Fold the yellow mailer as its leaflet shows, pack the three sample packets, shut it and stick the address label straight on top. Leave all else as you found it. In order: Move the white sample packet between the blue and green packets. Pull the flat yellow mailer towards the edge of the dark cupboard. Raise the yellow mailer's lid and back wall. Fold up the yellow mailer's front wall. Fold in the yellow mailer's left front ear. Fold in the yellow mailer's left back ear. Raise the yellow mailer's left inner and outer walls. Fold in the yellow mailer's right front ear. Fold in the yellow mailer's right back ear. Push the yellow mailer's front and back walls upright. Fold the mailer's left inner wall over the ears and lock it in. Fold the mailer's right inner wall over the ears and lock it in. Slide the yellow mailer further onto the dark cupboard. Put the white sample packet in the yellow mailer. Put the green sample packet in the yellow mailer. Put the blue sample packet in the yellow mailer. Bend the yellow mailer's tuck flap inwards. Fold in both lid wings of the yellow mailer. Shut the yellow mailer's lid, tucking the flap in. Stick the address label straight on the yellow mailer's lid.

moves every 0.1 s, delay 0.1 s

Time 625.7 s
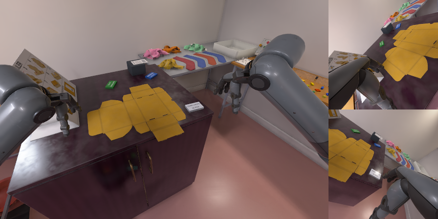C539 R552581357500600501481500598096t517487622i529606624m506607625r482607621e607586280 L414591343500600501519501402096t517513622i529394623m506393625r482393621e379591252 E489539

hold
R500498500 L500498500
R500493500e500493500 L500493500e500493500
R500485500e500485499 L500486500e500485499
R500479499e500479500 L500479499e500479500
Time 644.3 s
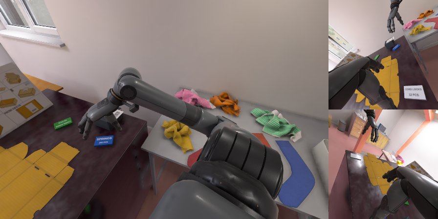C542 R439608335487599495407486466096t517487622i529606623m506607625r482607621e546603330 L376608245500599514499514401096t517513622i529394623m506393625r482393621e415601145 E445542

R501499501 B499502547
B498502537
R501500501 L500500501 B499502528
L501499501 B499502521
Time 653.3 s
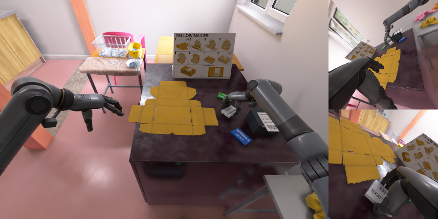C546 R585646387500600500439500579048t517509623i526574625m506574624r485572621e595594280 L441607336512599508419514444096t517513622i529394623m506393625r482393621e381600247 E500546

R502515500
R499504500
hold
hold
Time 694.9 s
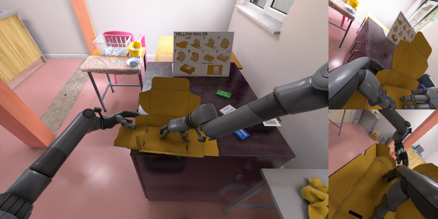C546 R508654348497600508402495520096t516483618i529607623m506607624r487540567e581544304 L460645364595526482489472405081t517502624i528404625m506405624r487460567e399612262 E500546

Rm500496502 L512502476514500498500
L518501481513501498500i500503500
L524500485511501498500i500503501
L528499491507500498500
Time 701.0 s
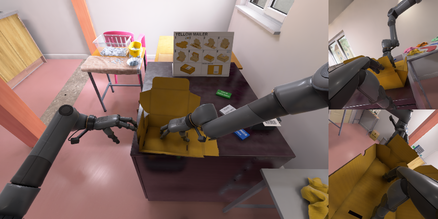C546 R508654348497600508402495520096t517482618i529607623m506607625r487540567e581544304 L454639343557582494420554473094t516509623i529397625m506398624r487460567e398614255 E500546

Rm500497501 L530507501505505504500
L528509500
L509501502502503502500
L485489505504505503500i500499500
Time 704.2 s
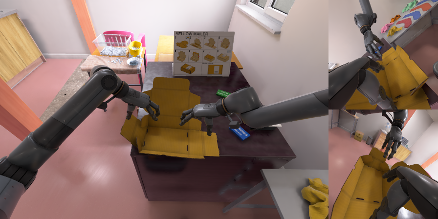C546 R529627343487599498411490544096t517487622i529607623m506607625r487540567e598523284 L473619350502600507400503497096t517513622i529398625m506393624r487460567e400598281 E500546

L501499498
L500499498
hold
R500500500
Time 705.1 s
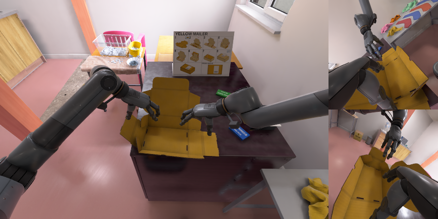C546 R529627343487599498411490544096t517487622i529607623m506607625r487540567e598523284 L473618350502600507400502497096t517513622i529398625m506393624r487460567e399598281 E500546

hold
hold
hold
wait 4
R510500496497503504500 L510505499
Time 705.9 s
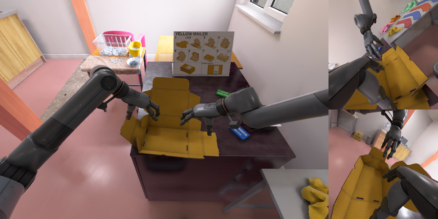C546 R529627343487599498411490544096t517487622i529607623m506607625r487540567e598523284 L473618350502600507400503497096t517513622i529398625m506393624r487460567e399598281 E500546

R520500493495507508500e519510484 L520510499
R524501493494509509500e522513481 L525512499
R524501493494508509500e519512482 L525512498500499500500
R519500493495507508500e515510484 L522514499
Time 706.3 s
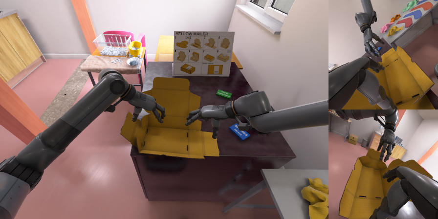C546 R535627340478597494416485553096t517487622i529607623m506607625r487540567e604526278 L480622350502600507400503497096t517513622i529398625m506393624r487460567e403600282 E500546

R514501494495506507500e513511486 L519517499
R510501495495506506500e512512487 L514520499501500500500
R510502496496506506500e511512488 L510523499
R510503496495506507500e510512489 L506528499
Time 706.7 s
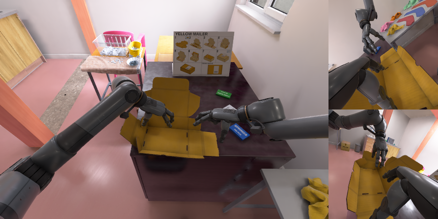C546 R542628338466594489424480562096t517487622i529607623m506607625r487540567e610531272 L488629349502600507400502496096t517513622i529398625m506393624r487460567e407603283 E500546

R509504496495507508500e509513489 L502532500
R508505495494508509500e508514490 L499534500
R507505495494509510500e508514489 L499533500
R507506495493510510500e508514489 L499529499
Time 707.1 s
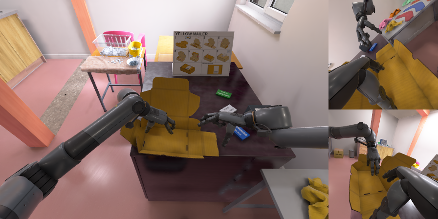C546 R545629336454588486434477571096t517487622i529607623m506607625r487540567e614537267 L490643349502600507400502496096t517513622i529398625m506393624r487460567e409607280 E500546

R507507494493510511500e507514490 L500523499
R506509494492510512500e506516492 L500517500
R505509494492511512500e505513492 L500512500
R504509494493511511500e504510493 L499507500
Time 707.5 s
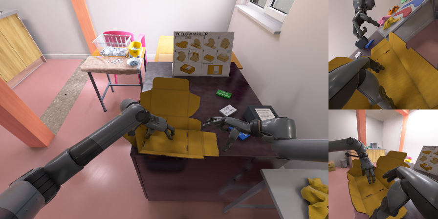C546 R548632333438577485450475583096t517487622i529607623m506607625r487540567e617544263 L490654349502600507400503496096t517513622i529398625m506393624r487460567e410609278 E500546

R503509495493510511500 Li501494498
R503509497493509510500
R503508497493508509500 Li501494498
R502507496494508509500 Lt500499500m500499501
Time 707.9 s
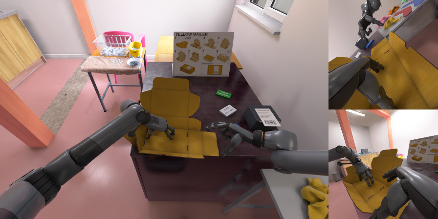C546 R549635331424563488468478592096t517487622i529607623m506607625r487540567e619548261 L490654350503600508400503496096t517513622i529394624m506393624r487460567e410610278 E500546

R502507496494509509500 Li500501500
R502508496494509509500
R502508497494508509500
R503508497493508509500
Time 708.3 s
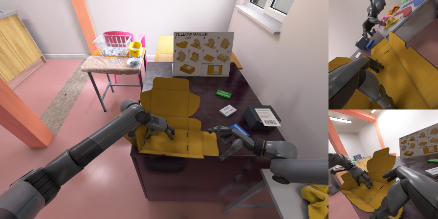C546 R550638329414551494483483597096t517487622i529607623m506607625r487540567e619551261 L490654350503600508400504496096t517513622i529394623m506393624r487460567e410610278 E500546

R503508496493508509500
R502508496494509509500 Lt499500500
R502508496494509509500 Lm500498501
R502508496494508509500
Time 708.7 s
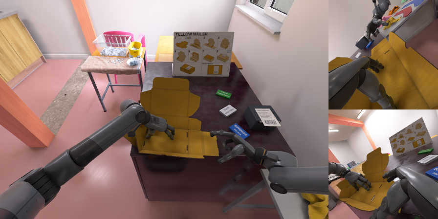C546 R550641327407538501497492600096t517487622i529607623m506607625r487540567e619554261 L490654350503600508400504496096t517513622i529394623m506393624r487460567e410610278 E500546

R502507496494507508500
R501504499496505505500
Lt500500499m500498500
R500501501
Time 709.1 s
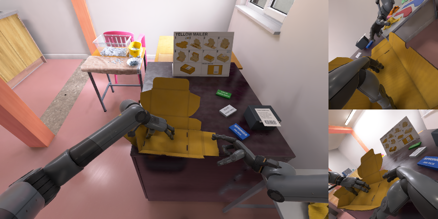C546 R551643326404527508508500600096t517487622i529607623m506607625r487540567e619557261 L490654350504600508400504496096t517513622i529394623m506393625r487460567e410610278 E500546

Lt500501499
Lt500503498
Lt499505498
R500501502
R499501502 Lt500503499m500498500
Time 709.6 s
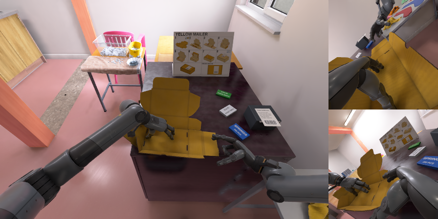C546 R551643326404527508509500600096t517487622i529607623m506607625r487540567e619557261 L490654350504600508400504496096t517514620i529394623m506393625r487460567e410610278 E500546

L500506500t500502499
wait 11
Lt501501500
hold
Lm500499501
hold
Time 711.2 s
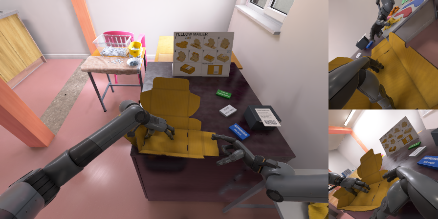C546 R551643326404527508509500600096t517487622i529607623m506607625r487540567e619557261 L490654350504600508400505496096t517518619i529394623m506393624r487460567e410610278 E500546

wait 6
Lt500499500
hold
hold
hold
Lt500499501
Lt500497502
Lt500496502
Lt500496502
Lt500495502m500499500
hold
hold
Lt501495502
Lt501496501
Lt500497501m500500501
Lt500499500
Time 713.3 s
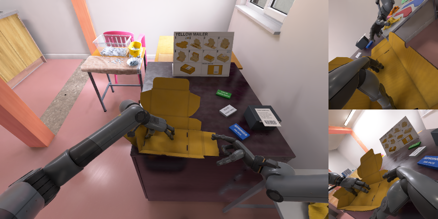C546 R551643326404527508509500600096t517487622i529607623m506607625r487540567e619557261 L490654350504600508400504496096t517515620i529394623m506392624r487460567e410610278 E500546

Lt500502499
Lt500503499m500500501
Lm500500501
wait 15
Lm500499500
hold
hold
hold
hold
Lm500499501
hold
hold
hold
hold
hold
hold
hold
hold
hold
hold
hold
hold
hold
hold
Lm500499501
hold
hold
hold
hold
hold
R487504498501500501500t500508502i499495502m500498500
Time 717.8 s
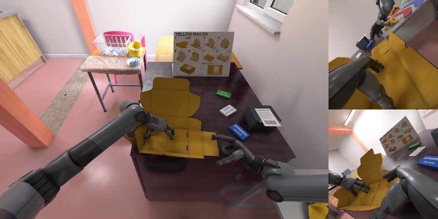C546 R551643326404527508509500600096t517487622i529607623m506607625r487540567e619557261 L490654350504600508400505496096t516517619i529394623m506393625r487460567e410610278 E500546

R473508495502501501500t500512502i499491502m500493500e496512510
R468510494502501501500i499492501m500488500e494514514
R470509496502501500500m500495500
R478506505i500497500m500495500
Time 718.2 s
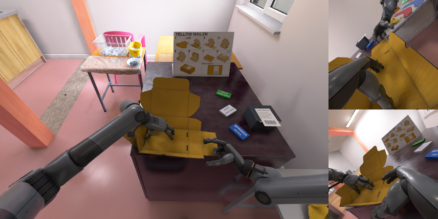C546 R540646324404526510509497600083t517498624i528597625m506598625r487540567e618561264 L490654350505600508400505496096t516517619i529394623m506393625r487460567e410610278 E500546

R488504515t500503500i500499500m500499500 Lm500499500
R496502524t500507501i500497501m500496500r500500498
R499500529499500501500t500499500i500499500m500499500r500499500
R498500530r500500501 L500506500
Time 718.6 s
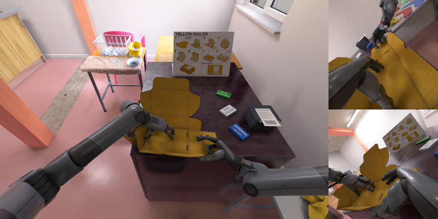C546 R535647331404526510510496599077t517502624i528595625m506595625r487540566e615565269 L490654350504600508400505496096t516518619i529394623m506393624r487460567e410610278 E500546

R494499528498501500500t500497500
R487498523t500499500
R481497519499500500500t500501500
R476498513499500500500t501502500e490503515
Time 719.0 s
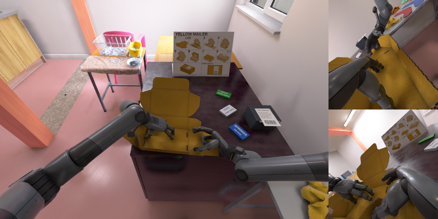C546 R531646341404525510510499599083t516496623i528595625m506595625r487540567e612567274 L490654350504600508400505496096t516518619i529394623m506393624r487460567e410610278 E500546

R472499508t501503501
R471499504t501504501
R473500500t501504501
R481501493t500502500
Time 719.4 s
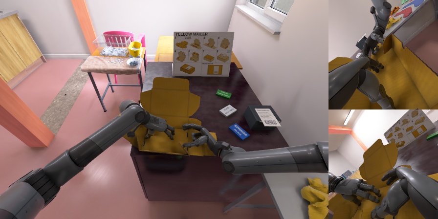C546 R519645344404525510510499600080t517499624i528595625m506595625r487540567e609569279 L490654350504600508400505496096t516518619i529394623m506393624r487460567e410610278 E500546

R490501486 Lm500499501
R495500481
R498501484
R506501503t500498500
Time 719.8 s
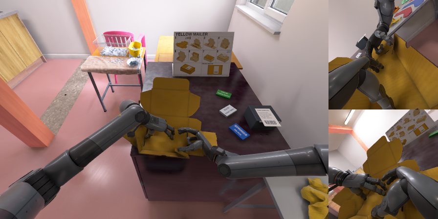C546 R514645338404525510510499599077t517501624i528595625m506595625r487540567e608570279 L490654350504600508400505496096t516518619i529394623m506393624r487460567e410610278 E500546

R516501521499500500500t500497499e499495503
R528501521
R538501511t499498499
R545502502
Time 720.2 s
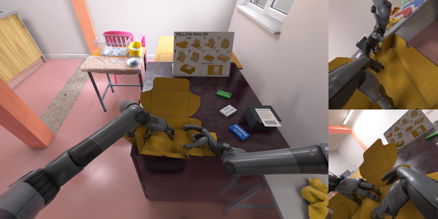C546 R523646343404526510510500599080t517499623i528595625m506595625r487540567e609569279 L490654349505600508400505497096t516518619i529394623m506393625r487460567e411610277 E500546

R548502499e510489487
R549501498t500500501
R545501499
R528502499
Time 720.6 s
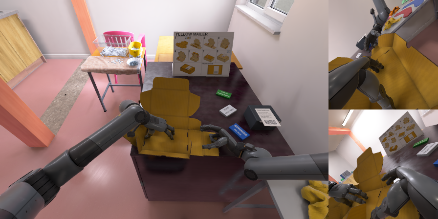C546 R544646343404526510510500599081t516498623i528595625m506595625r487540567e614564272 L490654350505600508400505496096t516518619i529394623m506393625r487460567e410610278 E500546

R509501500
hold
hold
hold
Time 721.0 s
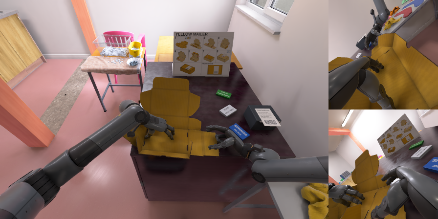C546 R548646342404526510510500599080t517498624i528595625m506595625r487540567e615563270 L490654350505600508400505496096t516518619i529394623m506393625r487460567e410610278 E500546

hold
hold
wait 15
R502499510493500501500t500497500i500503500m500503500
R503498519486500502500t500492499i501506500m500509500
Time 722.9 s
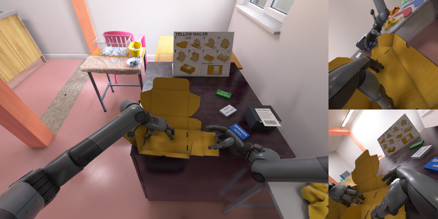C546 R548646342404526510510500599080t517498624i528595625m506595625r487540567e615563270 L490654350505600508400505496096t516518619i529394623m506393625r487460567e410610278 E500546

R502497523483500501500t500490498i501508499m500511500
R502498522483500501500i501507498
R502498521483500502500
R502497522484500502500i500503499
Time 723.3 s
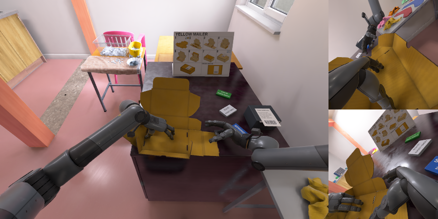C546 R549644351403525504510523597096t516489622i529603624m506606625r487540567e613560274 L490654350505600508400505496096t516518619i529394623m506393625r487460567e410610278 E500546

R499497520485500501500e489489518
R492498517487500501500
R482499511493500501500
R475501504
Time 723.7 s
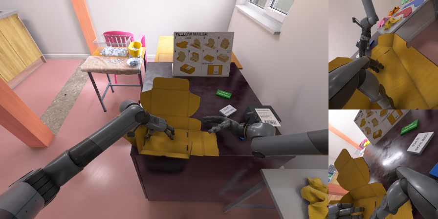C546 R548643359403523498509545589096t516487622i529606623m506607625r487540567e609556282 L490654350504600508400505496096t516518619i529394623m506393625r487460567e410610278 E500546

R478502494503500499500
R485503484507501499500
R492504477510501499500
R495505474513500499500
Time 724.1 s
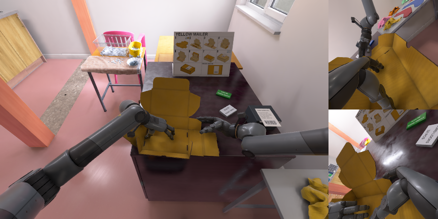C546 R539644356403523500510542590096t516487622i529607623m506607625r487540567e610558280 L490654350505600508400505497096t516518619i529394623m506393625r487460567e411610278 E500546

R494505475514500499500e508507486
R491504478514500498500i500498501
R486504482515499498500
R483504486516499499500
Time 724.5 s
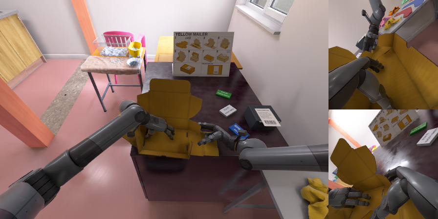C546 R535645345403525505511522597096t516487622i529609622m506607625r487540567e613562274 L490654350505600508400505496096t516518619i529394623m506393625r487460567e410610278 E500546

R480503491513500499500i500496501
R478501497510500499500
R476500504i500497501 Lm500499500
R475500510502499500500i500498501
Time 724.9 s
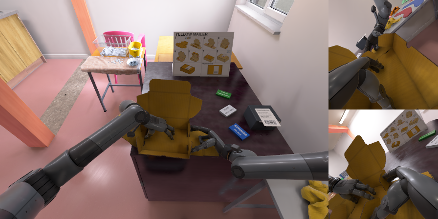C546 R527646341404526510511502599096t516487622i529606623m506607625r487540567e612568274 L490654350504600508400505496096t516518619i529394623m506393625r487460567e410610278 E500546

R474500513t501500500i500499500e488507516
R477500512i500501500
R502500505
R530500497
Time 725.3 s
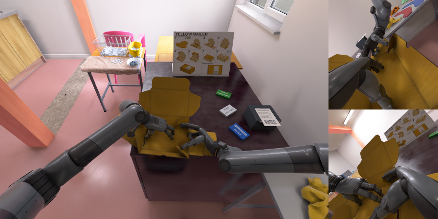C546 R516646345404525510510500600096t517487622i529605624m506607625r487540567e608572280 L490654350504600508400505496096t516518619i529394623m506393624r487460567e410610278 E500546

R544500493499501500500 Lm500500501
R544499493498500500500e512485485
R540497495496500501500 Lm500500501
R534495498493500501500
